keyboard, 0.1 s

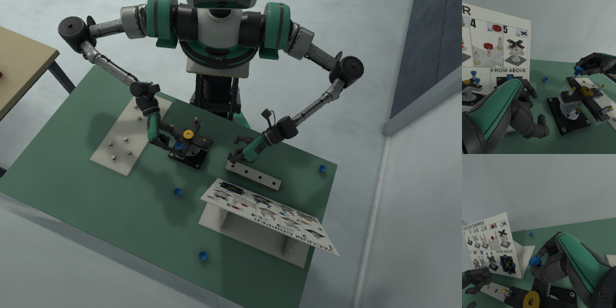R -125 828 360, 79 51 -34, -39 -1 -92, 8, tips 16 29 124, 15 61 125, 6 45 62, -10 43 56, -22 41 51. L 66 878 376, -71 64 29, 38 0 93, 24, tips 16 -20 107, 17 -74 107, 7 -44 74, -9 -40 66, -21 -39 59. Base. Camera 1004, 7 92 37, 100 -8 0

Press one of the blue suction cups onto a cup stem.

R> f2 x8
